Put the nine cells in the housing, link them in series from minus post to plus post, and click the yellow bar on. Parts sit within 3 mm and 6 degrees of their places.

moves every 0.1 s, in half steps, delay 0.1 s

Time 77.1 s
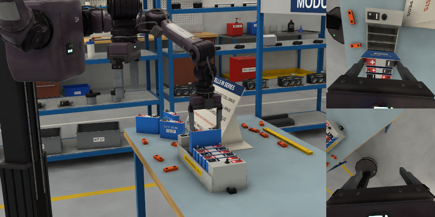C514 R473562527500600500477500403110e399486522 L533625649499600500596501528095e489527701

L499520502
L498528501
L497538503
L497540503
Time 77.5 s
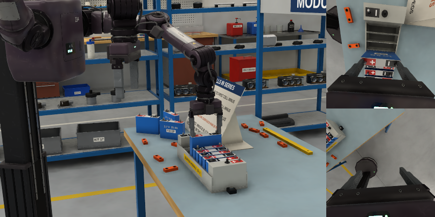C514 R473562527500600500477500403110e399486522 L533632649499600500596501528095e489531699

L497532503
L497520503e498512483
L497508503e500504485
Le498502491
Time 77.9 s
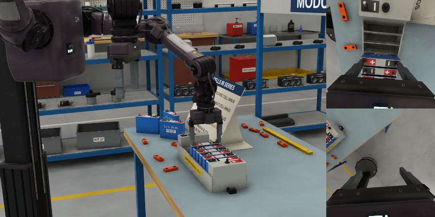C514 R473562527500600500477500403110e399486522 L533639649499600500596501528095e488534697

hold
hold
L497498503500500500515
hold
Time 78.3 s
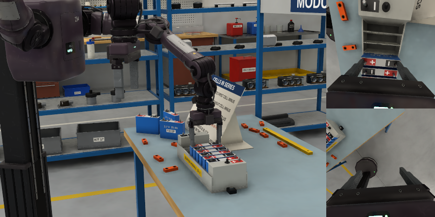C514 R473562527500600500477500403110e399485522 L533639649500600500596500528095e488534697

hold
hold
L497496503
L497476503
